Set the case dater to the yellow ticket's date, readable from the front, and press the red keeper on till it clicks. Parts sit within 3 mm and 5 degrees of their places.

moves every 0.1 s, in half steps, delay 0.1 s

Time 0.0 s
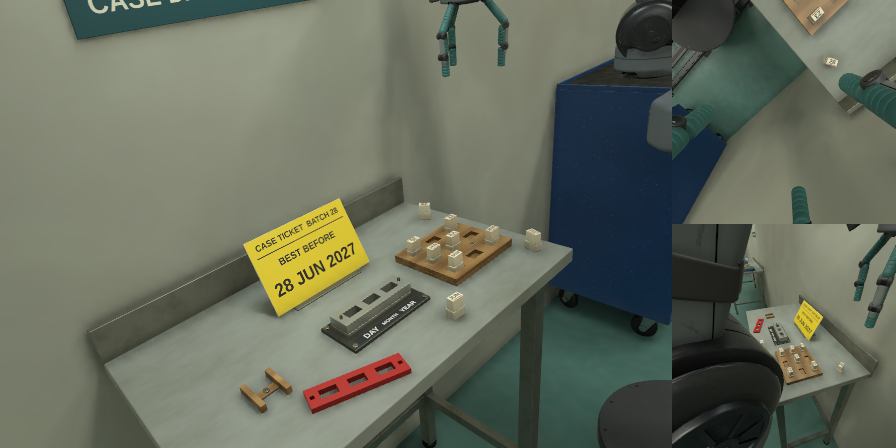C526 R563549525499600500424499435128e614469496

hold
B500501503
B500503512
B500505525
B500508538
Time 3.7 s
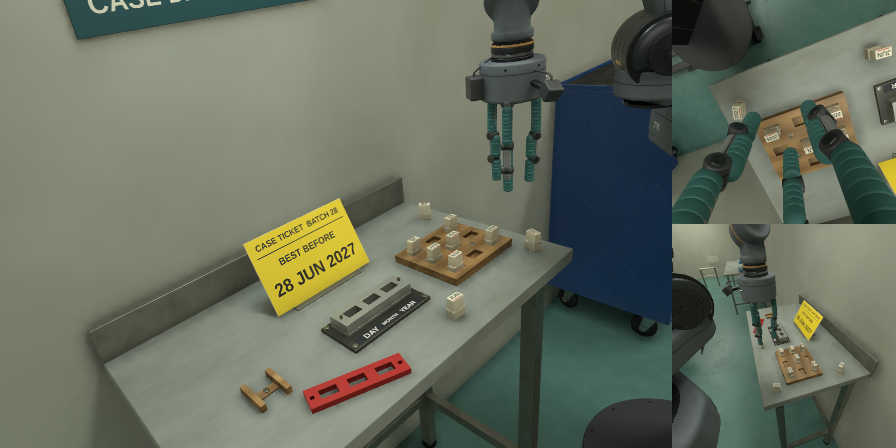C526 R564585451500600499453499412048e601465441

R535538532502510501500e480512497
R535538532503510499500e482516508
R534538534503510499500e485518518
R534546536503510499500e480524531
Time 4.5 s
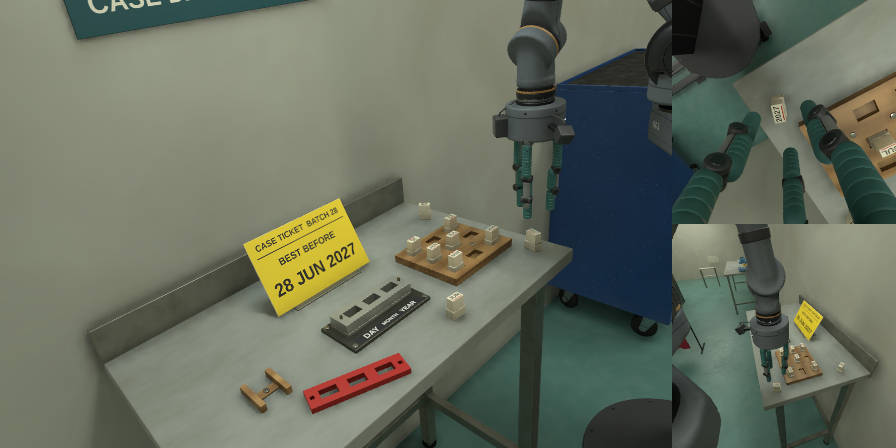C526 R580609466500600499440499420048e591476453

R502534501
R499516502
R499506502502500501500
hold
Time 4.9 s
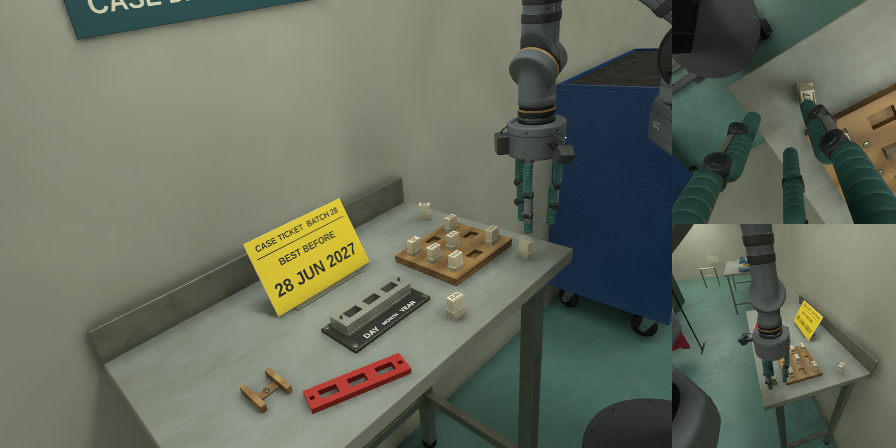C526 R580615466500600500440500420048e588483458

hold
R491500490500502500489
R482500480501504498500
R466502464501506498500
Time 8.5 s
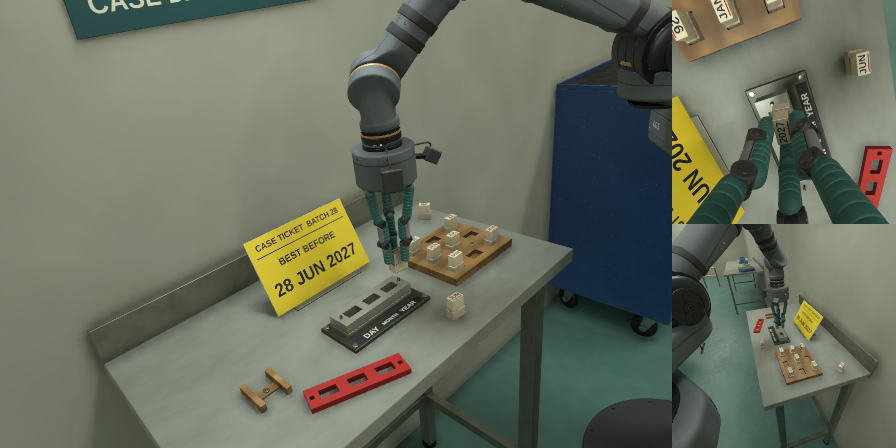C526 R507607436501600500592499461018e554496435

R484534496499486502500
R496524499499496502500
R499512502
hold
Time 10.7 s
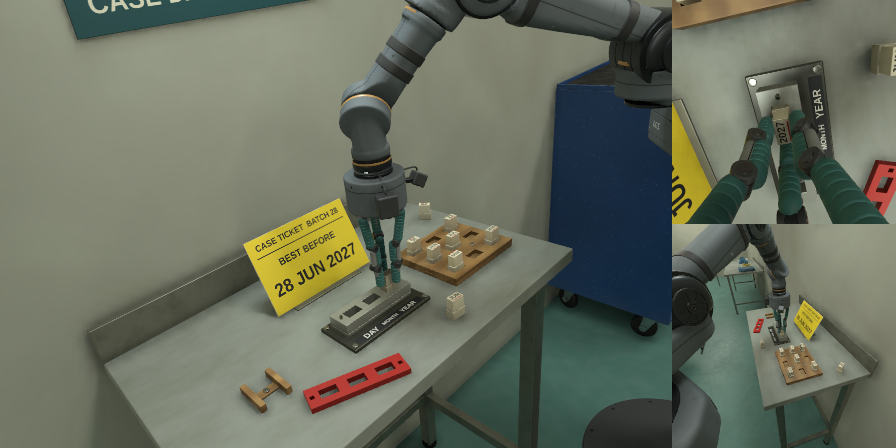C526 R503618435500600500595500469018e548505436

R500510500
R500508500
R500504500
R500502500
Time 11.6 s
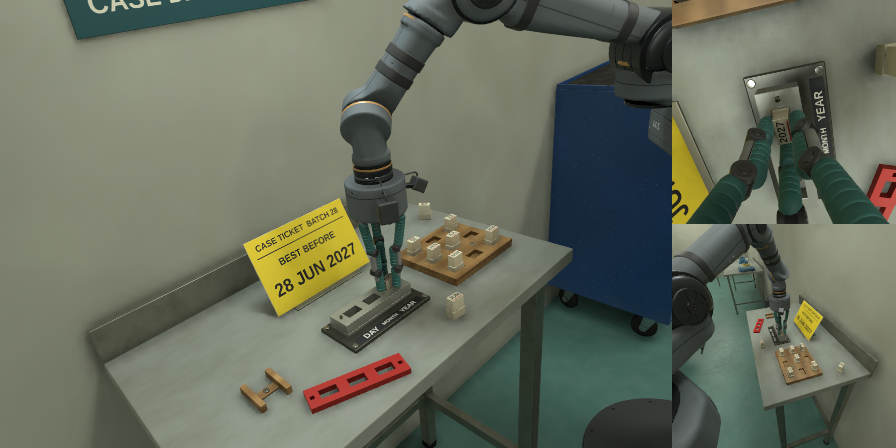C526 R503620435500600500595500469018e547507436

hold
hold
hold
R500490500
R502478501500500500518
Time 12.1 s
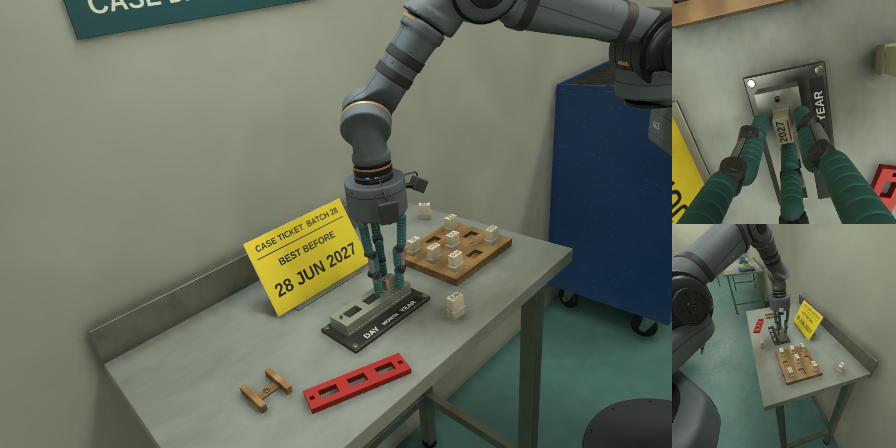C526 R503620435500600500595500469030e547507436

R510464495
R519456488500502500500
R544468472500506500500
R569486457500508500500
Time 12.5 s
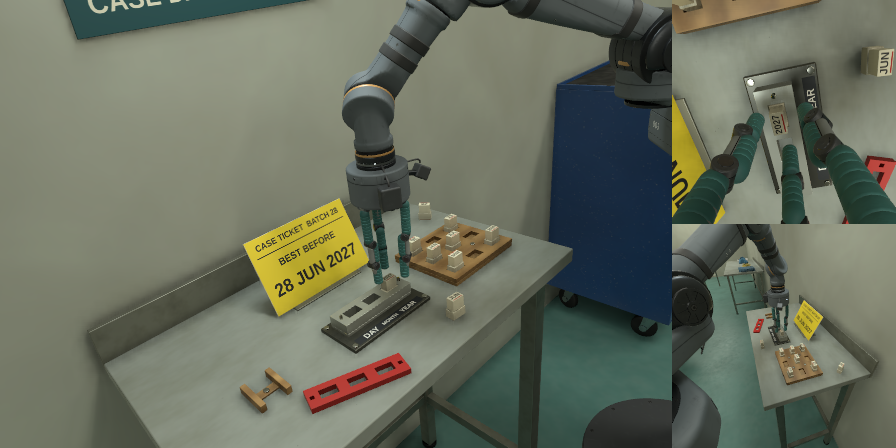C526 R505613434500600500595500469044e551500435

R585496448502510501500
R590500446501510498500
R577508453501508498500
R553518471501506498500
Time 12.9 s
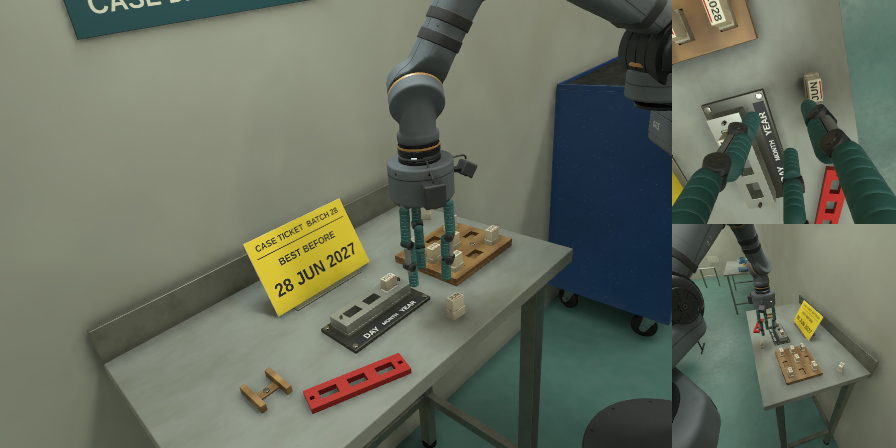C526 R523611423499600500593501462048e559490426

R529522485
R510520495
R503512499
hold
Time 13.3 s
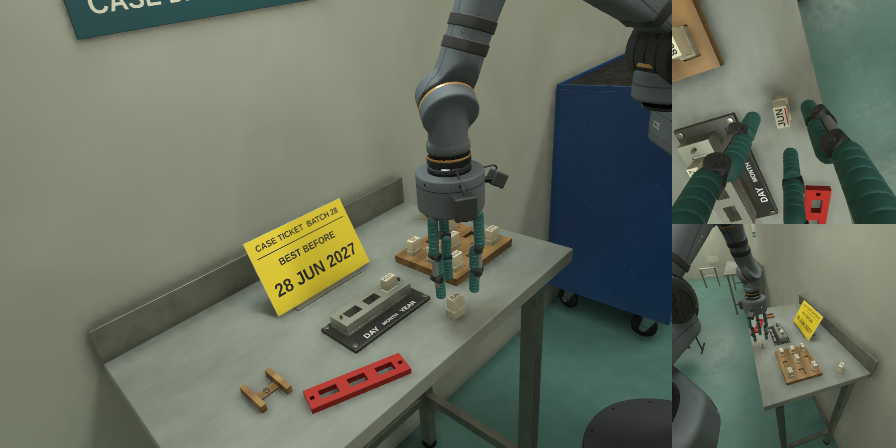C526 R530615419499600501591501460048e561490422

hold
hold
hold
R497506503500502500489
R494514504
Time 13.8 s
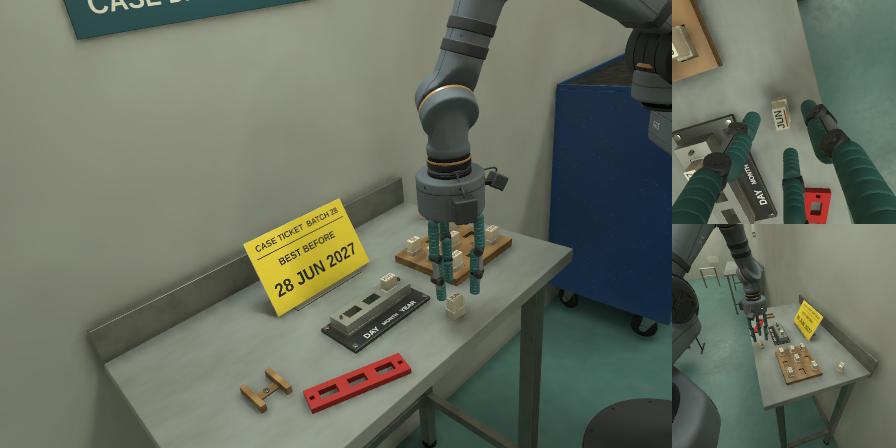C526 R530615419500600500591500460048e560491422

R497528503
R499536502
R500530500
R500518500500500500472
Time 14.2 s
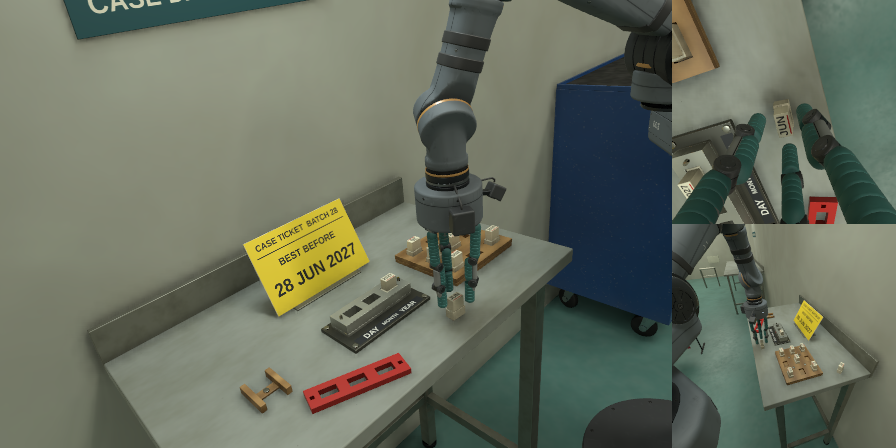C526 R530621420500600500591500459037e557495422

R500508500
hold
hold
hold
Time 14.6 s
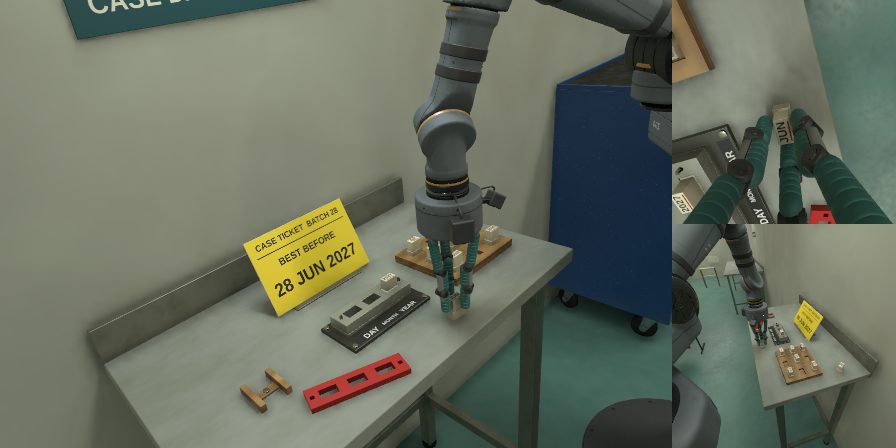C526 R530624420500600500591500459019e556497422

hold
hold
hold
hold
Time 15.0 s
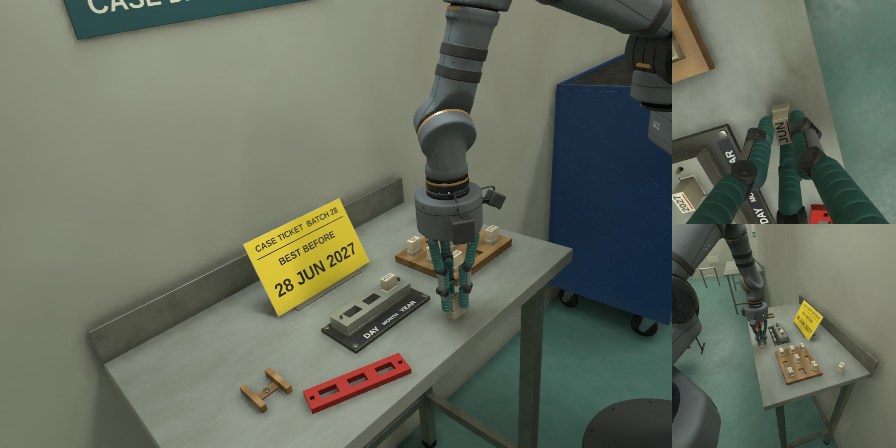C526 R530623420500600500591500459018e556497422

hold
R500492500
R498482499
R490460503
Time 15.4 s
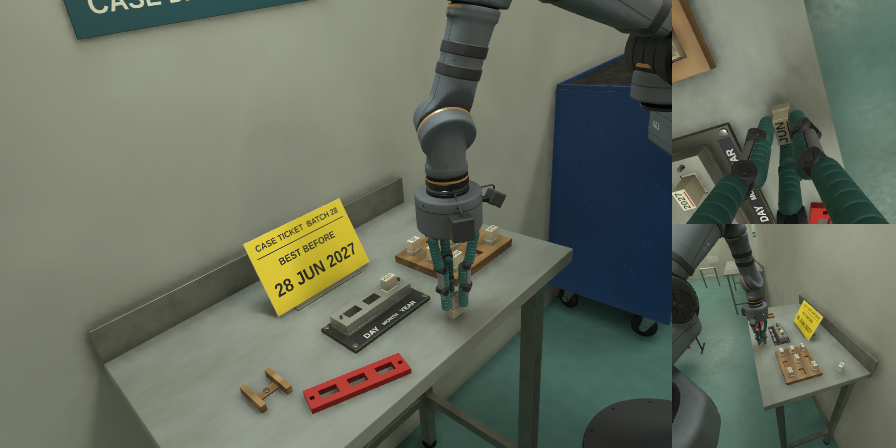C526 R529622420500600500591500459018e556496422

R476440506
R449436511498496499500
R423444519500494500500
R402464524500494500500
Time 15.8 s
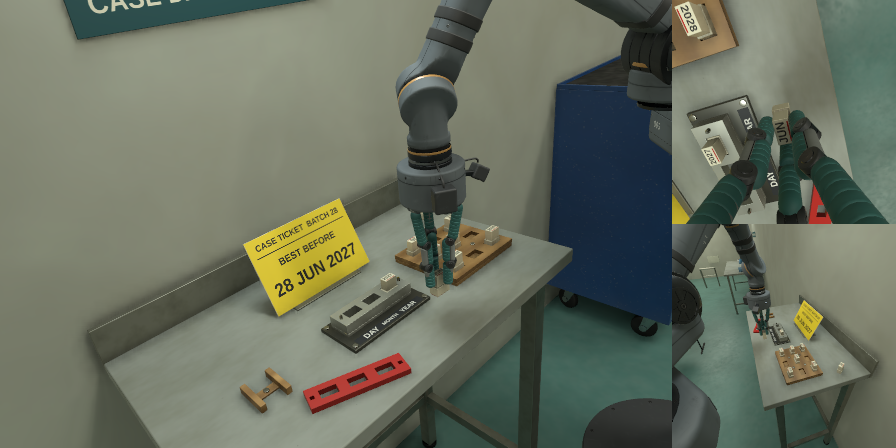C526 R522610421500600500592500461018e559491425

R390486526500492500500
R400500523500492500500
R418508519499494502500
R447522512
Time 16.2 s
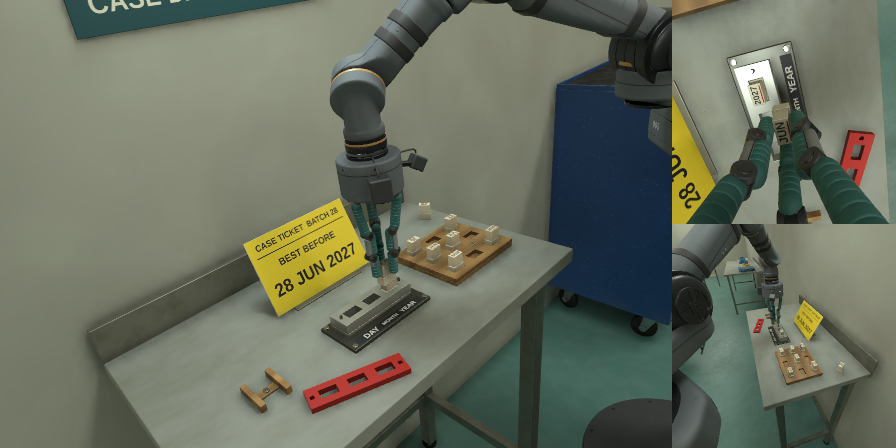C526 R500607427501600500594499466018e551500430

R472534507
R489532502
R497522501
R500510500
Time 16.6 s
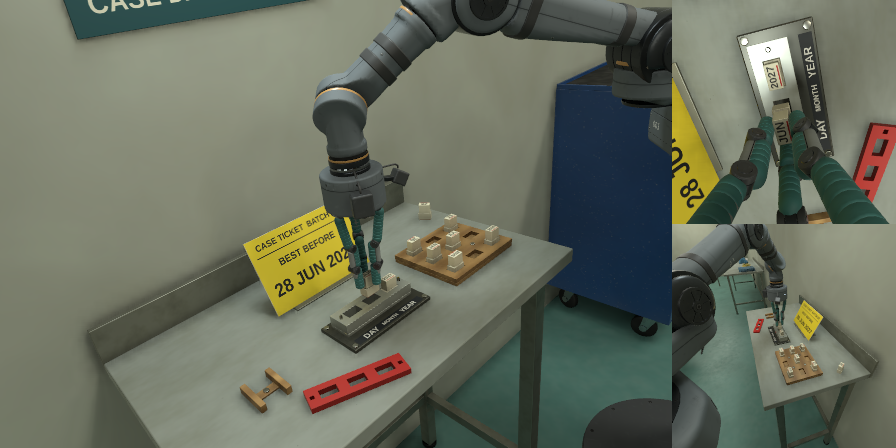C526 R495613428500600500594500466018e546510432

hold
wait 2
R500502500
R501504498500498500500
R501506498
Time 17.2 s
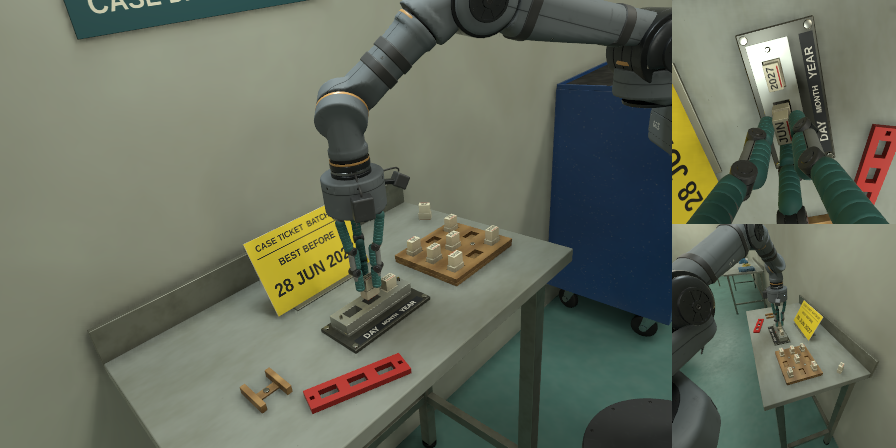C526 R495614428500600500594500466018e546511432

R500508500
R500508500
R500508500
R500510500
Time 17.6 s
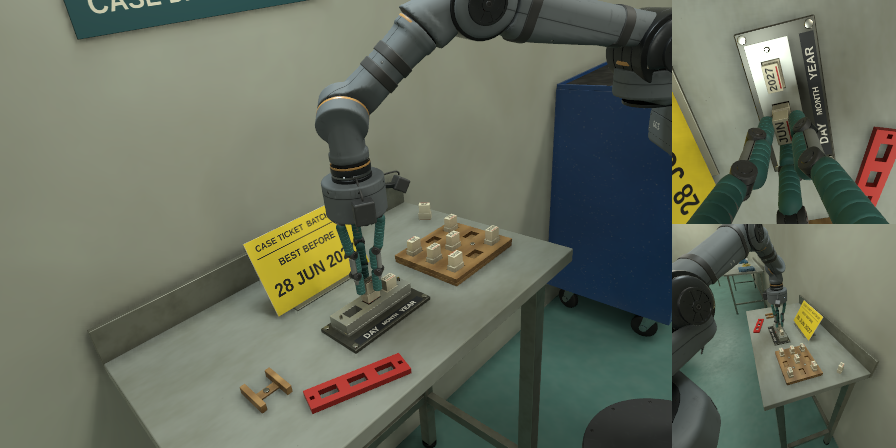C526 R495615428500600500594500467018e545511432

R500512500
R500510500
R500510500
R500510500
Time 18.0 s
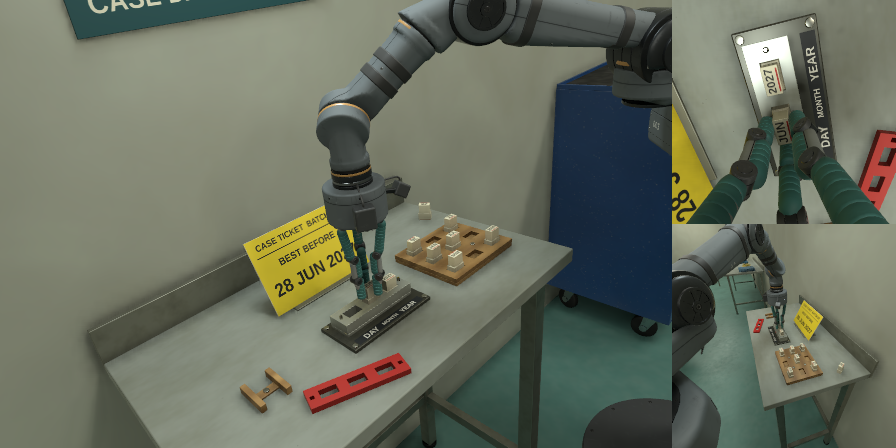C526 R495618428500600500594500467018e545513432

R500508500
R500506500
R500506500
hold
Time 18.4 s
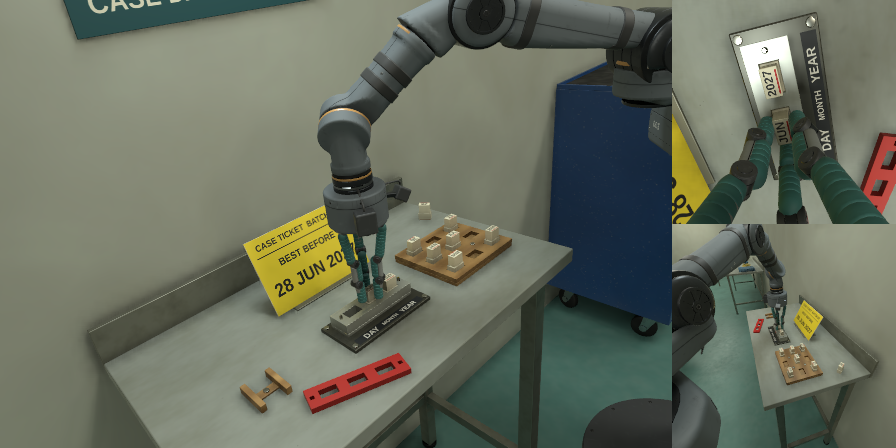C526 R495620428500600500594500467018e545514432

hold
hold
R502500501500500500512
hold
hold
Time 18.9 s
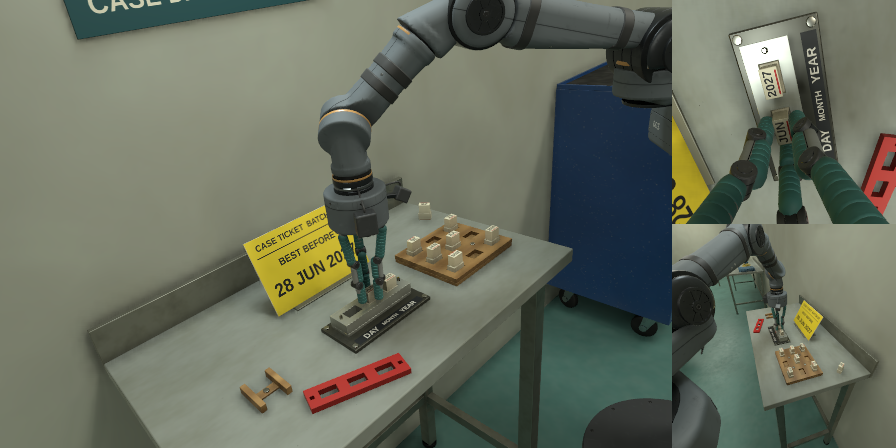C526 R495620428500600500594500467020e544514432

hold
hold
hold
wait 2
R500490500
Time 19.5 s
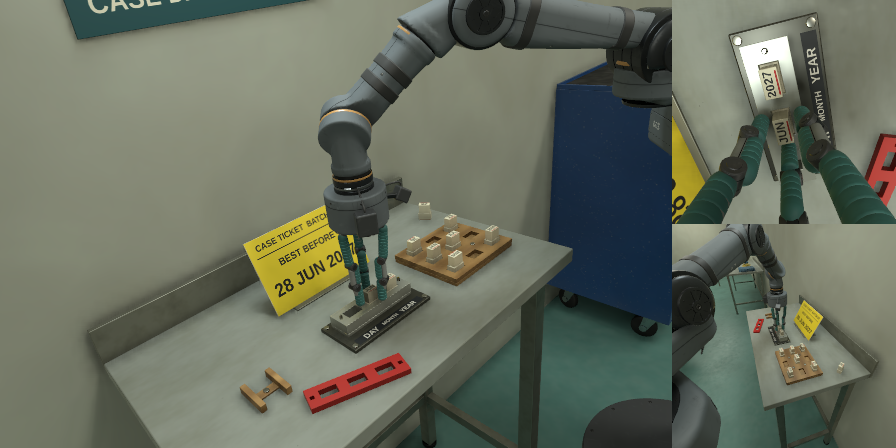C526 R495620428500600500594500467030e544514432

R499478502500502500518
R503464510
R508456520500506500500
R520468545500514500500
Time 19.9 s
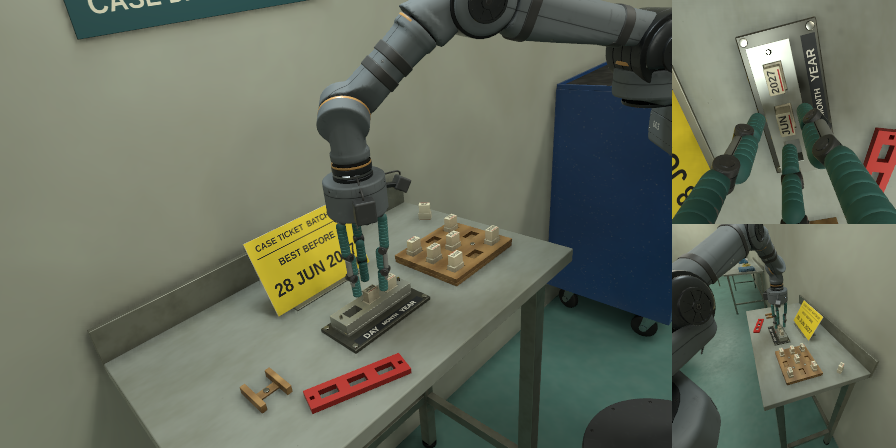C526 R495615429500600500594500466038e546511432

R531484573500522500500e517464536
R540494595500530500500
R545498604501534498500
R545500610501534498500
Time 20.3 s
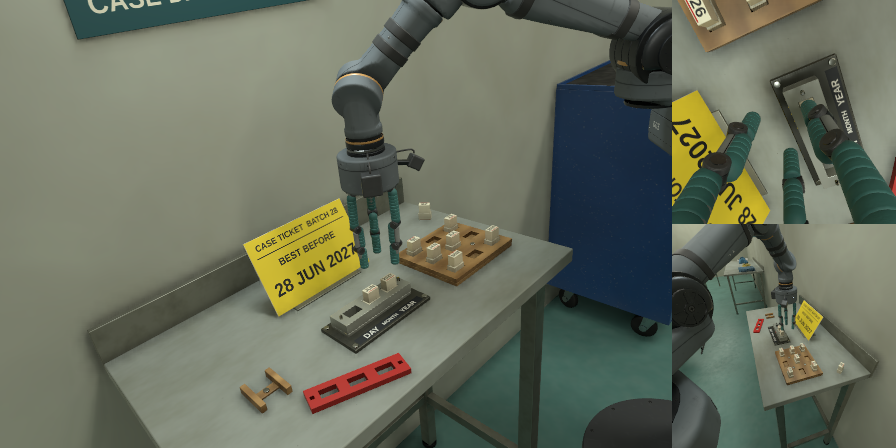C526 R502611446499600500586501449048e550502440

R544500612500534500500
R547500611500534500500
R548500609501534498500
R547500611501536498500
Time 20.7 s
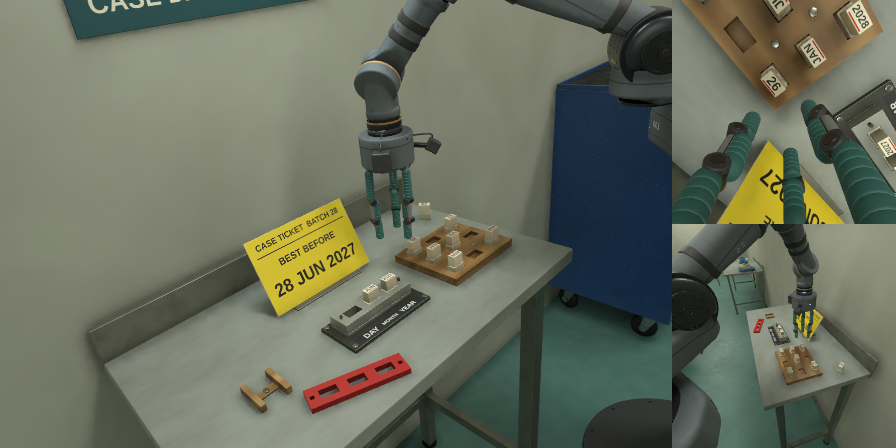C526 R513611471499600500570501428048e554497456

R545500610501534498500
R545500610501534498500
R546500608500534500500
R546500608500534500500
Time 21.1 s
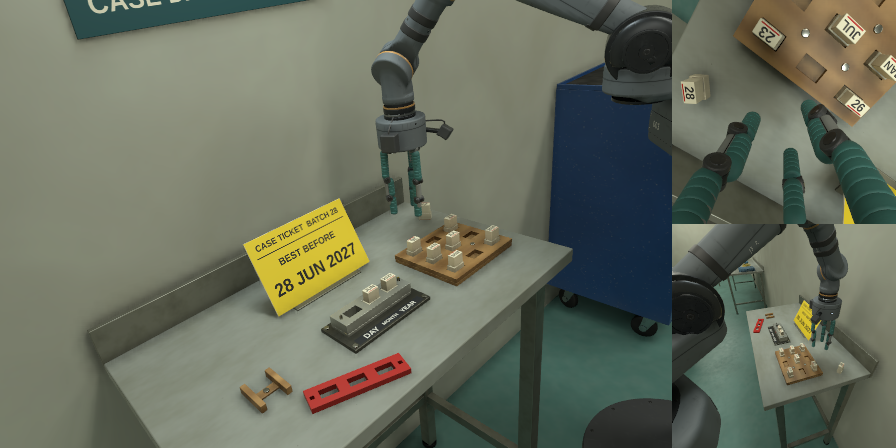C526 R523611495500600500548500412048e559496472

R542502601500532500500
R533510578501524498500
R522516555503516499500
R509518527502510501500
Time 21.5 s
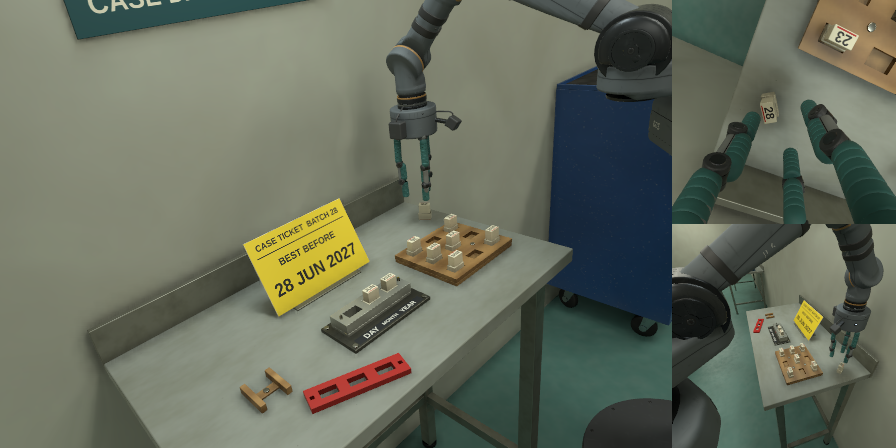C526 R531612514500600499530499404048e564497487

R503518510
R499512502
hold
hold
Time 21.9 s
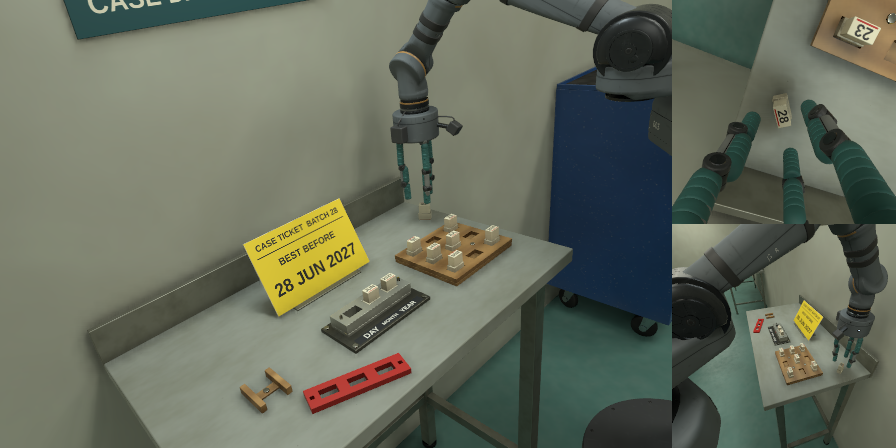C526 R533615518500600500525500403048e564500490

hold
R503506499500500500489
R504514499
R502528501
R500538500
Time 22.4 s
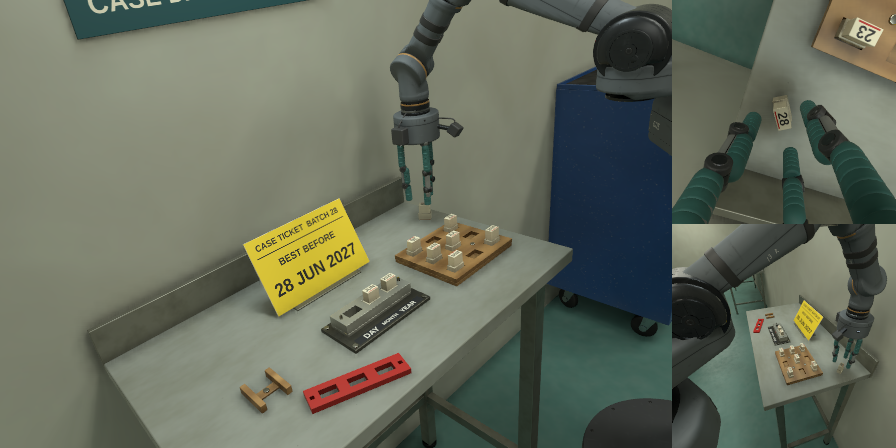C526 R533617518500600500525500403044e564500491

R500532500
R500518500500500500472
hold
R500502500
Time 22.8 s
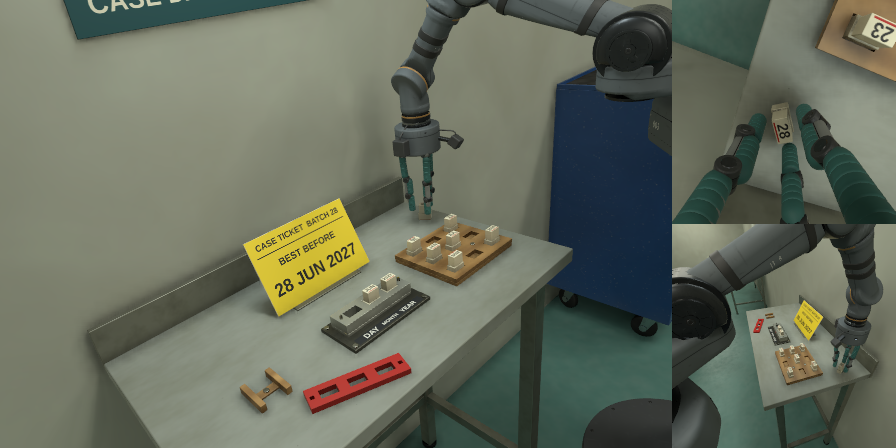C526 R533623518500600500525500403034e562505492

hold
hold
R500500500
hold
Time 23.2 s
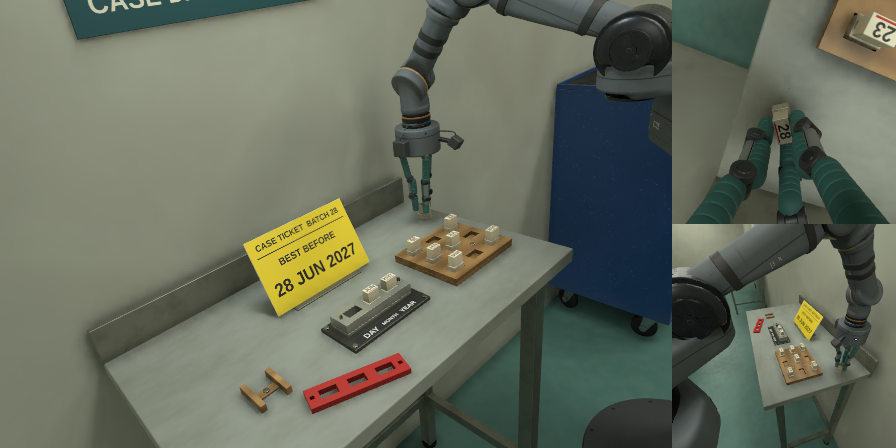C526 R533623518500600500525500403019e562505492

hold
hold
hold
R500492500
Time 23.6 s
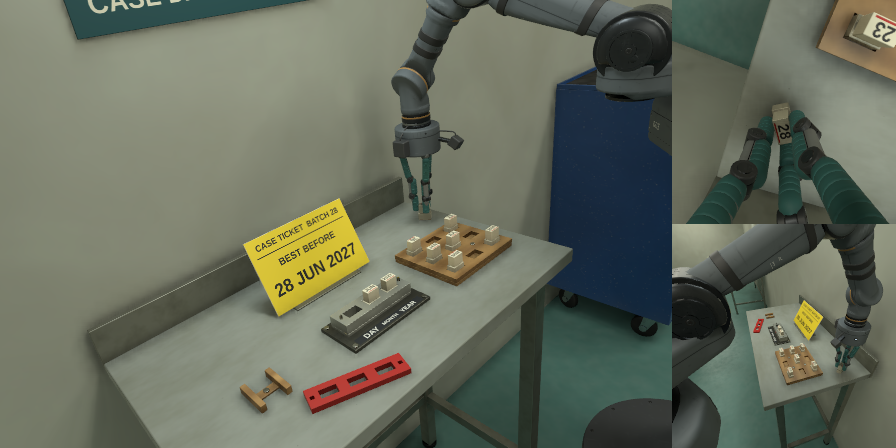C526 R533623518500600500525500403018e562505492

R499480497500502500500
R496456488500508500500
R488436474500516500500e510464461
R475434446501534498500
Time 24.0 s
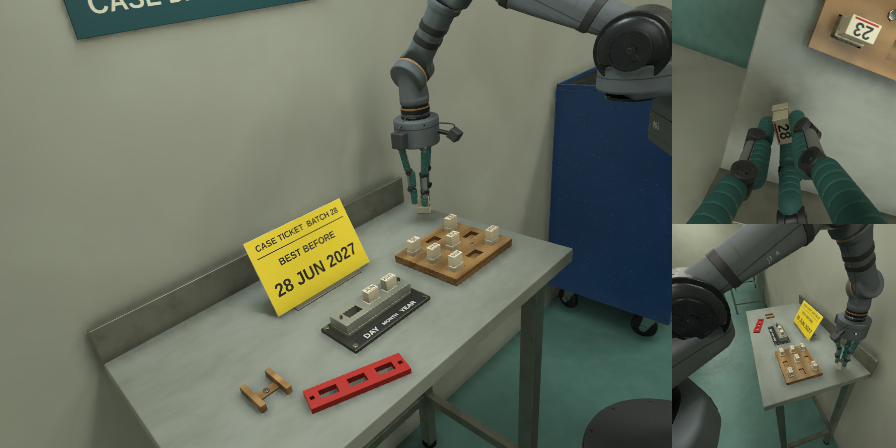C526 R533618517499600500523500403018e564501490

R463444421501550498500
R455466403501562498500
R450486392500570500500
R448498392500570500500
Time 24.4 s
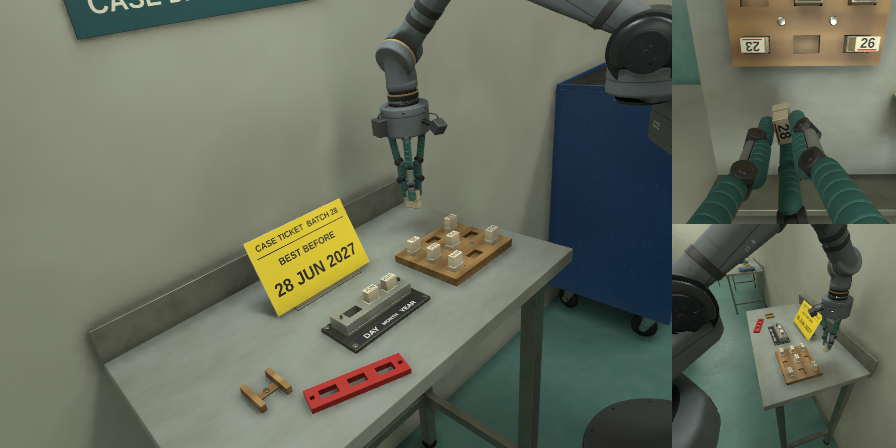C526 R524606498500600500481500402018e563495475

R447500389500570500500
R447500389500572500500
R449502390499572502500
R448502392501572503500
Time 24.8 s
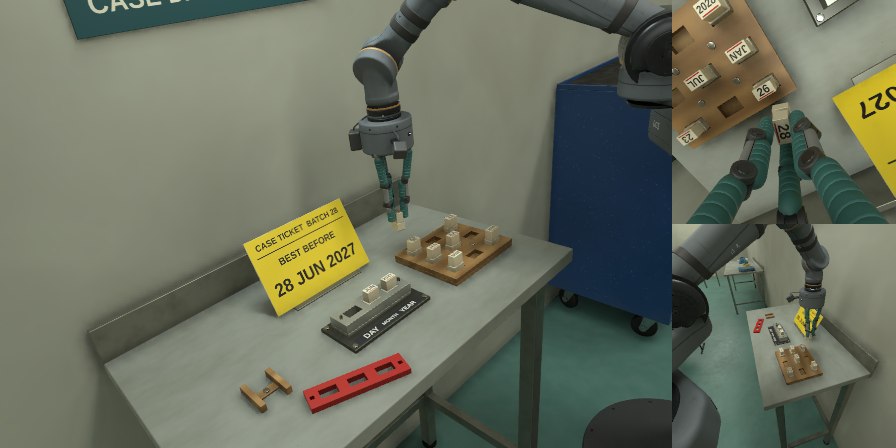C526 R512606473501600500433501426018e557497458

R448500392501572503500
R446500391499570502500
R446500391499572502500
R448500392500572500500
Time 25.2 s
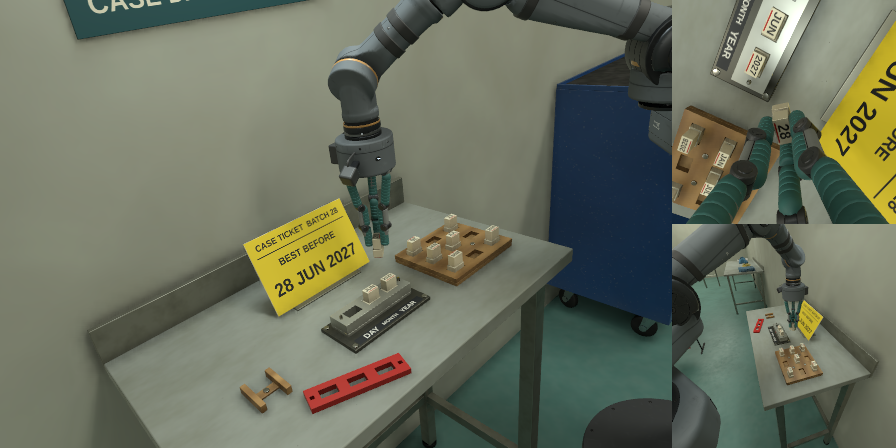C526 R500606449501600500404501471018e552503442

R449500394499568502500
R454502404501562503500
R459506419501554503500
R472520447499536502500
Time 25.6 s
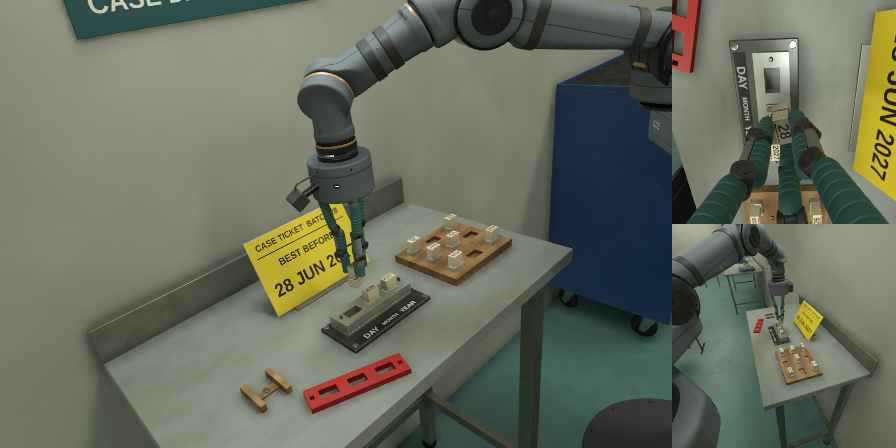C526 R490606427501600501402501520018e547514429

R484534473497518501500
R492532493497508501500
R496522499
R498510499
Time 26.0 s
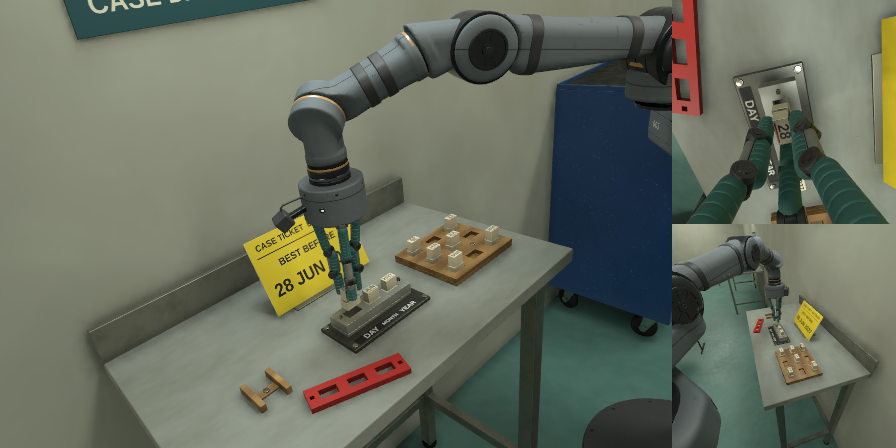C526 R487613422501600500406501533018e544525426

hold
hold
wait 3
R502502501
R504504501
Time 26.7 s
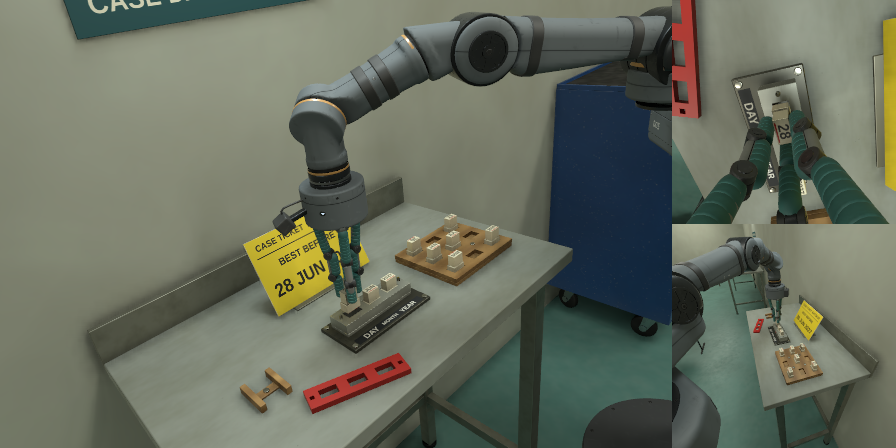C526 R487613421500600500406500533018e544525426

R502506501
R500506500
R499508502
R499510502
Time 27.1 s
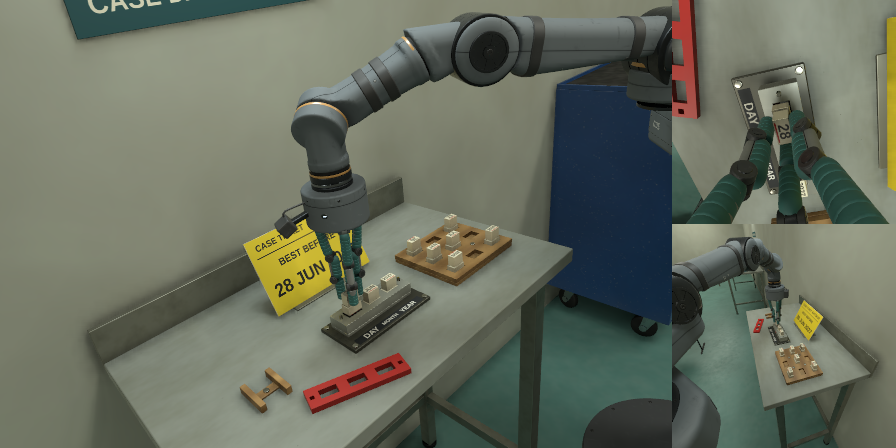C526 R487615421500600500405500533018e544525425

R500510500
R500510500
R500510500
R500510500
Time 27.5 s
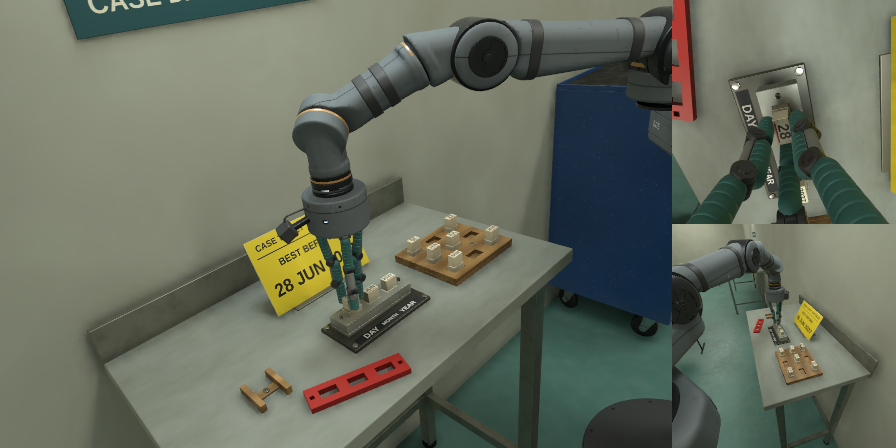C526 R487617422500600500405500533018e544527425

R500510500
R500510500
R500508500
hold
